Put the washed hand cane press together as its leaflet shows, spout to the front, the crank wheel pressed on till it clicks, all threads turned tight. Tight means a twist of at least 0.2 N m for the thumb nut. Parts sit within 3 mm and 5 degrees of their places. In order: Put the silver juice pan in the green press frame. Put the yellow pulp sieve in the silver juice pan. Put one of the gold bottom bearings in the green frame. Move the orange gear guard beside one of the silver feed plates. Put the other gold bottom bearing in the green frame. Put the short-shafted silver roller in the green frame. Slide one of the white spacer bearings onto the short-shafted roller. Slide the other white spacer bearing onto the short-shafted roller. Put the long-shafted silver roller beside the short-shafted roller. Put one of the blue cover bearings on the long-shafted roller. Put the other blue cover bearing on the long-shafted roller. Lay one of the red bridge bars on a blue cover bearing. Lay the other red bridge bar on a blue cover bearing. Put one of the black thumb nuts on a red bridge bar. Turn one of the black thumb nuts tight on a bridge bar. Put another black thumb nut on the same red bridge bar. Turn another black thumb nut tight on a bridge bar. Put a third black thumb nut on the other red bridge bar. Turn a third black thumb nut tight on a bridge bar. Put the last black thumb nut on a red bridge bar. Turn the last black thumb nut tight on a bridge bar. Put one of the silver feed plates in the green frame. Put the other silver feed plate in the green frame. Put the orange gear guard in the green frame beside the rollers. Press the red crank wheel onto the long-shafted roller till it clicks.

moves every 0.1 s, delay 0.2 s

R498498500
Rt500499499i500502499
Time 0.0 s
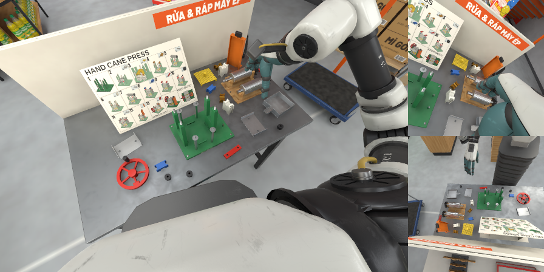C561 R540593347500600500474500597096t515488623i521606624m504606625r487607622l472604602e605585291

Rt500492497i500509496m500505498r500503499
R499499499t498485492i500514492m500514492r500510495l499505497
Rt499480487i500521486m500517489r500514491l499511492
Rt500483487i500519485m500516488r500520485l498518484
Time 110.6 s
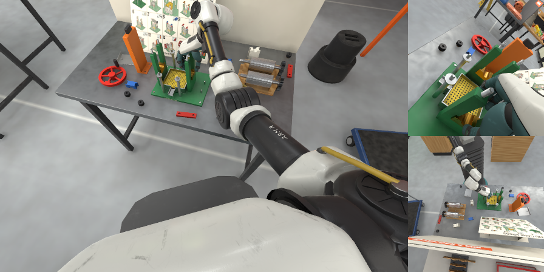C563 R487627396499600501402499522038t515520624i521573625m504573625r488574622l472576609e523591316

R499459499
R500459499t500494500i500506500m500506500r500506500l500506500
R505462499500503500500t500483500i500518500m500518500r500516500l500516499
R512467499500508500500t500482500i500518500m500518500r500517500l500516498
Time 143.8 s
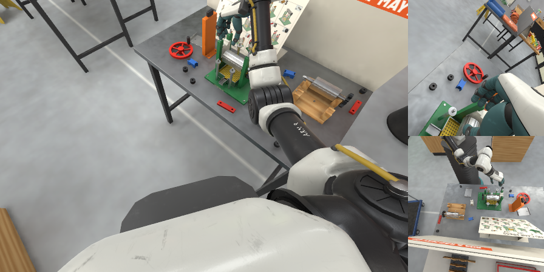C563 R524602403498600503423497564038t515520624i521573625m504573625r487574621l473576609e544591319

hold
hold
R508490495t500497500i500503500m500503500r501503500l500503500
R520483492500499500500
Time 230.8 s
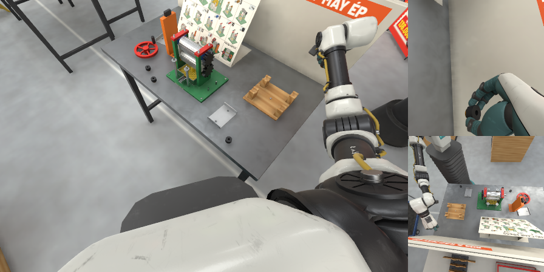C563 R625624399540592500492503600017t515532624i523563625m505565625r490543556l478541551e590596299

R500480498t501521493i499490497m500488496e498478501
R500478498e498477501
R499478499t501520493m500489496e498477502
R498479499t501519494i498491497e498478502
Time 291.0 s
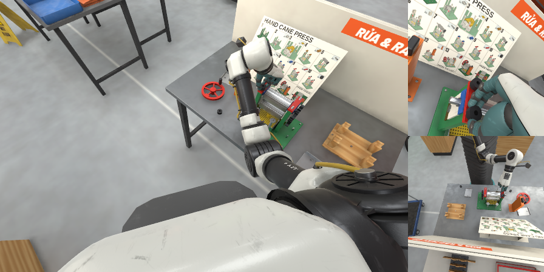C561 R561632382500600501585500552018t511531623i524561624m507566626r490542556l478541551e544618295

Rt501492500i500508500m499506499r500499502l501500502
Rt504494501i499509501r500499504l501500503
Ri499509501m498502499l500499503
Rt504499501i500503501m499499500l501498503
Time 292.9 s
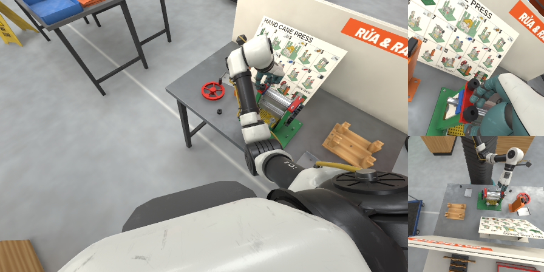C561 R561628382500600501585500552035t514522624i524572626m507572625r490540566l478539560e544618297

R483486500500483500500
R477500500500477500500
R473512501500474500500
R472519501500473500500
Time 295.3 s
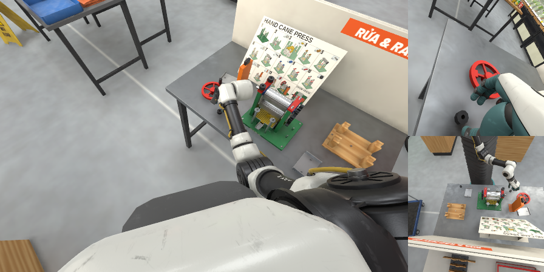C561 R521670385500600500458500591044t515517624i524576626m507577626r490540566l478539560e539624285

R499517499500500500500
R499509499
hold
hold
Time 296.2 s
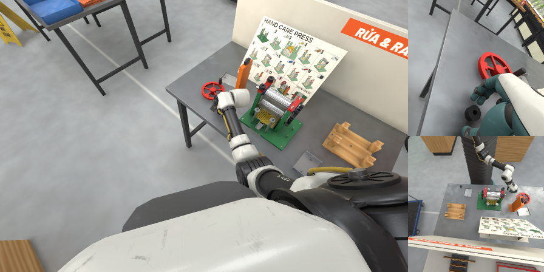C561 R521680385500600500458500591040t515519625i524574626m507575626r490540566l478539560e538624285

Rt502524491i498488496m499489495r500500497l501500497
Rt504533485i498485494m499485492
R500494499t503531487r500500497
R500487499t503530487i498484494m500484493r500500497l501501497
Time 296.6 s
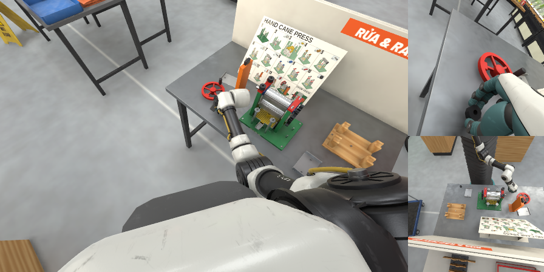C561 R521680385500600500458500591019t515531624i523564625m506565625r490540565l478539559e538624285

R500481499t503528488
R499477498t502526489i497486495m499486493r500500497
R499481498t502524490i498488496m499487494r500500497l500500498
R499490499t502521492i498490497m499488495l500500498
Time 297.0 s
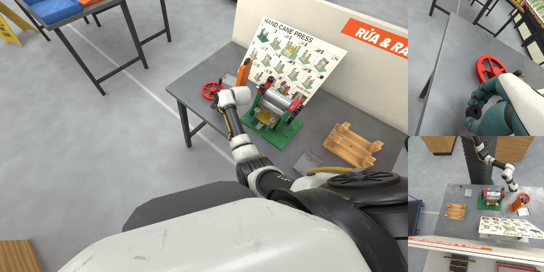C561 R521675385500600500458500591017t516532624i524563625m507565625r490540561l479540555e538624285

Rt502520493m499489496r500501497l500500498
Ri498491497l500501498
Rt502519493m499490496
R501493501500497500500r500501499
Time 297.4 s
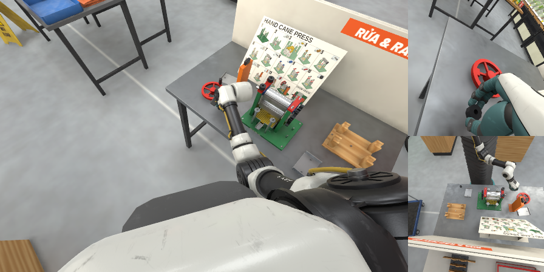C561 R521671385500600500458500591017t515532624i524563625m506565625r490540558l479540553e539624285

R505483503500491500500l500501499
R509471507500485501500t502522492i498489496m500488495r499501499
R512462510500480501500t502523491i498488496m500487494r499501499
R514456512500476500500t502525490i498486495m500486494r499501499
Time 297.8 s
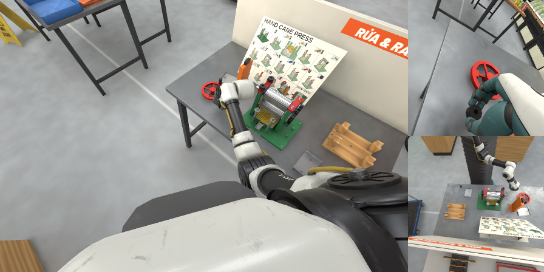C561 R522668386500600499453500588017t515532624i523563625m505565625r490541557l479541551e541623287

R515453513500474501500r500501499
R515452513500474501500t502526490m500485494
R515452512500474501500r500501500
R514452512500474501500i498487496m500486494
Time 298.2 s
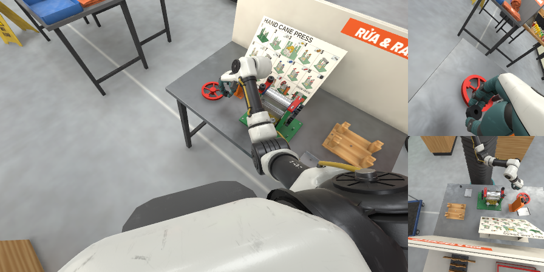C561 R528651391499600500426500567017t515532623i523563625m506565625r490542556l478542551e550615299

R514453512499474500500t503525490
R513457511499477500500t503523492i498488497m499487495
R511464509500481501500t503522492i499489496
R507476505500487501500m499488495
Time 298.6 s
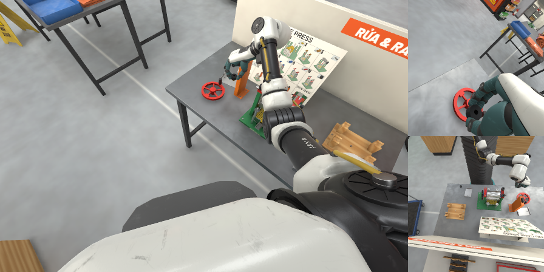C561 R534631397499600499406499533017t514532624i523562625m507565625r490543556l478542551e554598315

R503488501t502520494i499490497m500489496
Rt502519494i498491497
Ri498492498
R499498498t503518494m499490496
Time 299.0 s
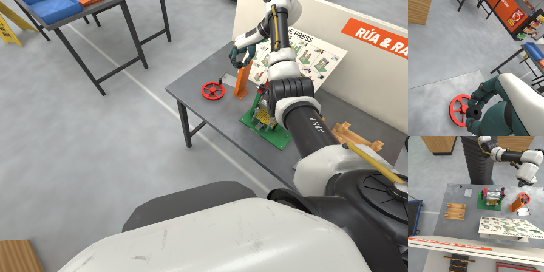C561 R538621400498600498401498514017t514531624i524562625m506565625r490543556l478542551e554585323

Rt502516495i499493498m499491497 B501500497
Rt502515495 B502502486
B503504471
Rm500491496 B505506458
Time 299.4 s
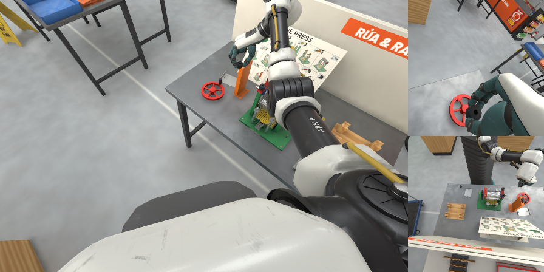C561 R538621400498600498401498514018t515531624i524563625m506565625r490543556l478542551e554585324

B507508447
Rt502518495i498492497m500490496 B509509437
Rt503519494i498491497 B510509432
Rt503520494m499489496 B510509429
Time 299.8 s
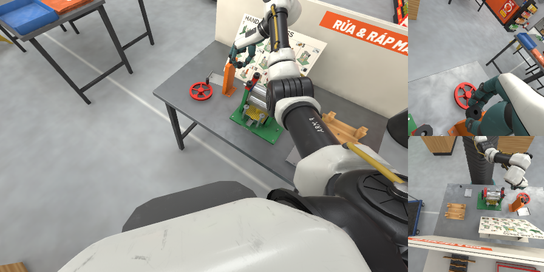C561 R538621400498600498401498514018t515531624i524562625m506565625r490543556l478542551e553585323

Rt503520493 B509509431
Rm499490496 B508509435
B507508443
Rt502519494 B506506454
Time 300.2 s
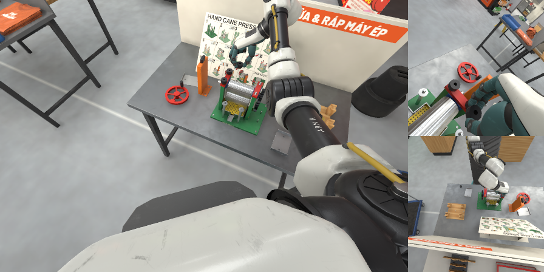C561 R538621400498600498401498514017t515531624i524562625m506564625r490543556l478542551e554585323

B505504468
B503502483
hold
hold
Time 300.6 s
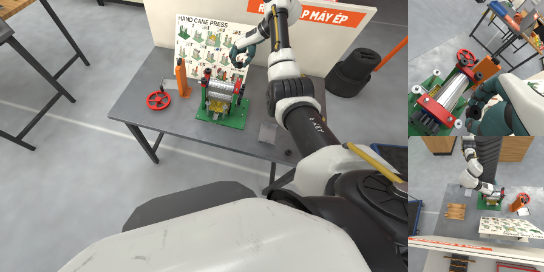C561 R538621400498600498401498514017t515531624i524562625m506564625r490543556l478542551e554585324

Rt502518494i499492497m500491496
hold
hold
hold
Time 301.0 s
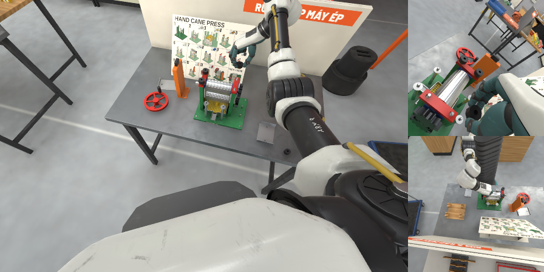C561 R538621400498600498401498514017t515531624i524562625m506564625r490543556l478542551e554585323

Rt502520493i498491497m500490496
hold
hold
R498504489501495500500
R498511481502491499500t502521493i498490497m499489496
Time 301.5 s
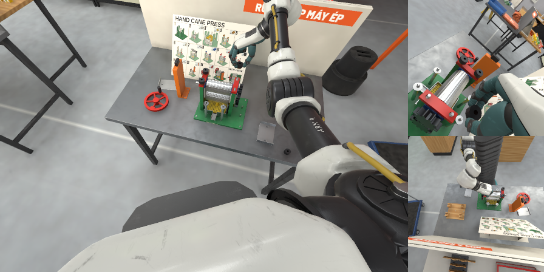C561 R538621400498600498401498514017t515531624i524562625m507564625r490543556l478542551e554585323

R498515485502493499500
R499515493501497500500
R499510497
R499502498499499500500
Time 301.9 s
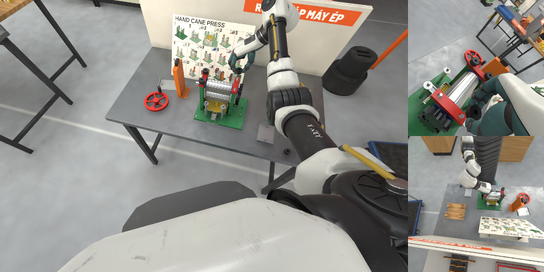C561 R538625396499600500400499505017t515531624i523563625m506564625r490543556l478542551e555591320

hold
Rt502519493i499491497
hold
hold
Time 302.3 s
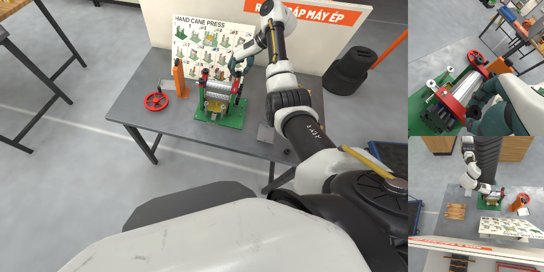C561 R538628395499600500400499504017t515531624i523563625m506564625r490543556l478542551e555591320

R499501498501500499500
R499503498502500499500t503521493i498490497m500489495
R499504498
R499503498
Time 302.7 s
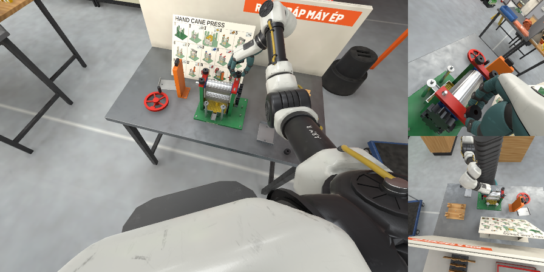C561 R538629395500600501400500504017t515531624i524562625m506564625r490543556l478542551e554592320

R499503498
R499502499500503500500
R499501498500518500500
R499500498500533500500
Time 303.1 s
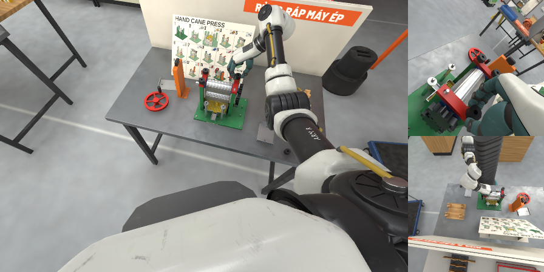C561 R537631395500600501400500504017t515531624i523562625m507564625r490543556l478542551e555593319

R499500497500543500500
R499500498500549500500
R498500498500551500500
R498500498500552500500
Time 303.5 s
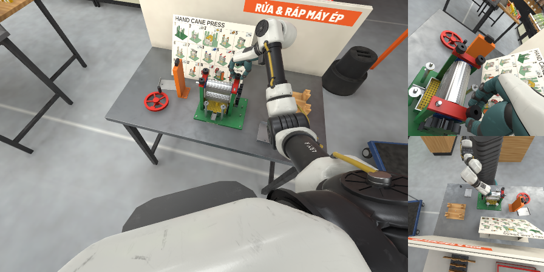C561 R537631395500600501415500553017t514531624i523562625m507565625r490543556l478542551e558604310

R498500499500553500500
R498500499500553500500
R498499498501541499500
R499499498501520499500
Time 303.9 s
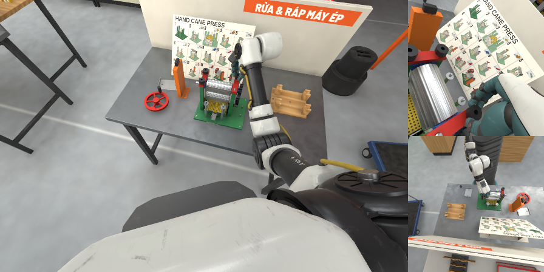C561 R537631395500600500477500597017t515531624i523562625m507565625r490543556l478542551e549615300

hold
hold
Rt503515496i499492498m499491497
Rt501505499i500497499m500497499
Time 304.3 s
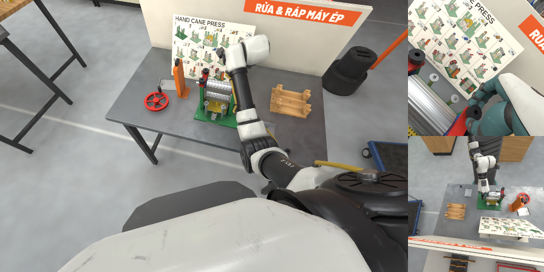C561 R537631395500600501504499600017t515531624i523563625m507565625r490543556l478542551e541616298

Rt500499500i500501500m500501500
Rt500497500i500503500m500503500
Rt500495500i499505500m500505500
Rt500493500i499507500m500506500r500498503l500499504
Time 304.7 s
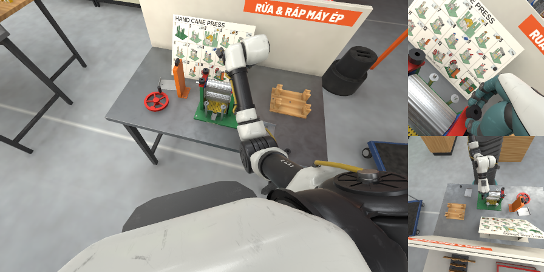C561 R537631395501600501504499600020t515530624i524564625m507567625r490543556l478542551e540616298

Ri500506500r500497504l500499503
Ri500503500m500501500r500499505l501498506
R500497498m500499500r500499503l500499503
R506494494i500499500l500500503
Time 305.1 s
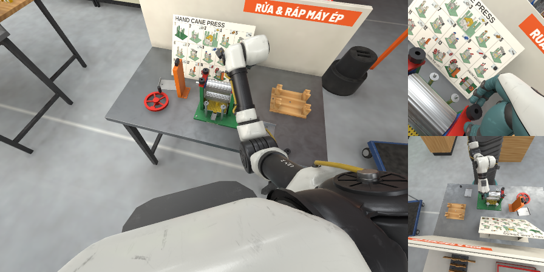C561 R537632395501600501504499600033t514523624i523571625m507573625r490541559l478541554e540616298

R512492490499500501500m500499500r500500502l500500502
R512494489r500500502
R511496488r500500502
R506497485i499492499r500500502l501500501
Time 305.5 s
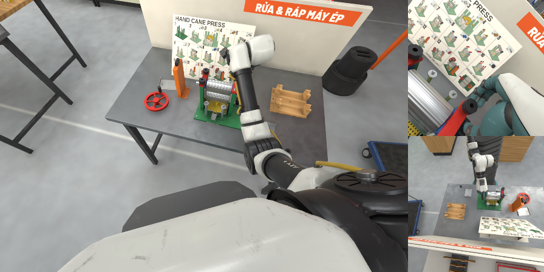C561 R540630393500600500504500600036t514523624i524576626m507571625r490541562l478540557e544617297

R500497483i499490498r500500502
R492498484i500488498r500500502l501500501
R486498488i500489498
R483499494i501495499l500499501
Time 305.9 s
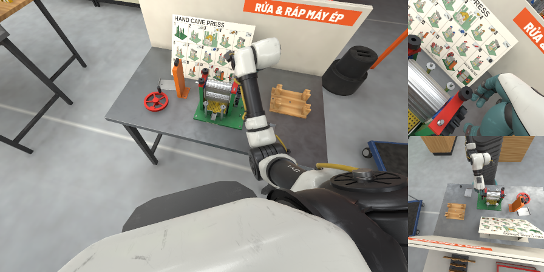C561 R542630387500600500505500600034t514523624i523573625m507571625r490540565l479540559e547619293

R483499498500500500500i501501500
R485499500i501504501
R485499502i500505501
R485500505
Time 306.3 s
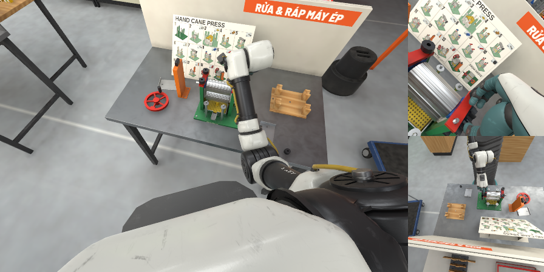C561 R537630385500600501505499600030t514523624i524566624m506568625r490540566l479539560e542621292

R487500509m501505501
R491500513m501507502
R498500514m501508502
R505500513m500510503
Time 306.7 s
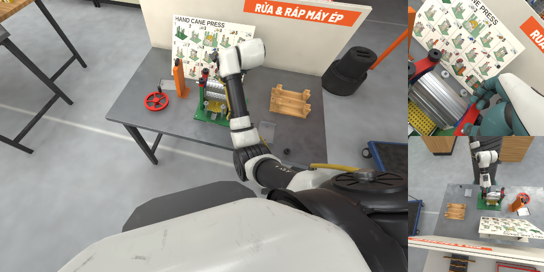C561 R531630388500600501505499600030t514523624i523570625m506566623r490540566l478539560e536619294

R512500510m500510503
R516500506m499511503
R518500501m498506502
R517499498m498500500
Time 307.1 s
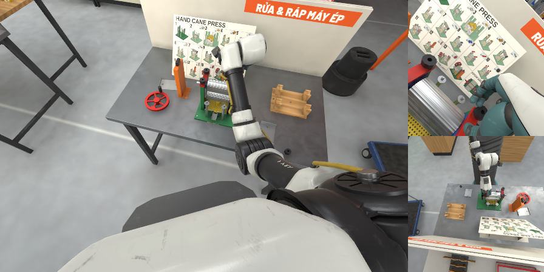C561 R534630393500600501504499600035t514523624i523570625m508575626r490540566l478539560e538617298

R514497496m500495499
R511498492m500494499
R510498488i499495500m501495499
R506499485i499492499
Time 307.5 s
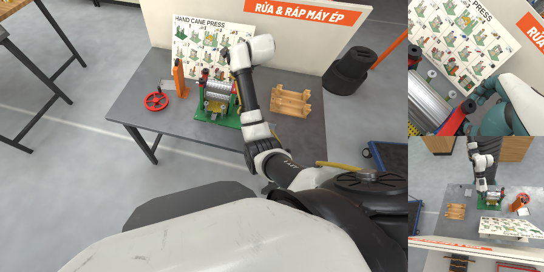C561 R540630393500600501504499600038t514523624i524576626m506575626r490540566l478539560e543617297

R501499483i499489499
R493499484i499487499m500499500
R486498488i500489499
R483499494i501494499
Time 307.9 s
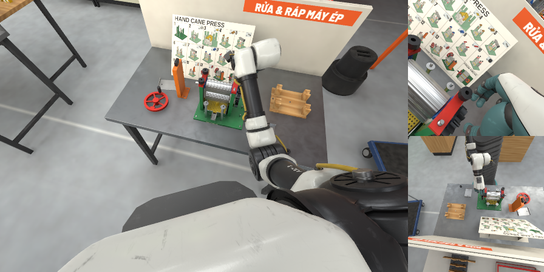C561 R542630387500600501505499600035t514523624i523573626m507572625r490540566l478539560e547620293

R483499498i501501500
R485499500i501505500
R485499502
R486500505m500503500
